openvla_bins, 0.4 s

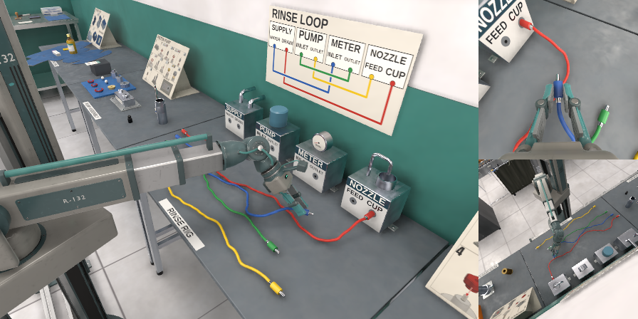R 183 143 924, 62 76 20, -39 52 -76, 16. Base. Camera 726, 0 -83 -56

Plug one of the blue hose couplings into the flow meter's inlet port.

118 91 178 128 53 75 1 128 128 128
